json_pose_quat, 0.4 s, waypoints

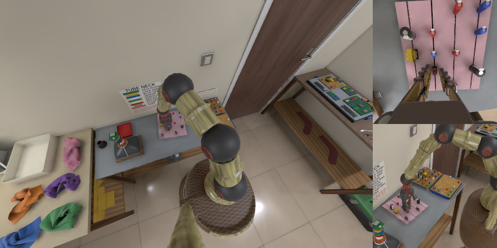R 554 219 46, 0 0 -100, -5 -100 0, 25. Camera 43 180 1001, 47 -11 -88, -22 -97 0
{"arm": {"position": [0.554, 0.219, 0.046], "rotation": [0.002, 1.000, -0.025, -0.002], "gripper": 0.025}}

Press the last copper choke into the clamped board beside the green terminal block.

{"arm": {"position": [0.552, 0.219, 0.040], "rotation": [0.002, 1.000, -0.025, -0.001], "gripper": 0.001}}
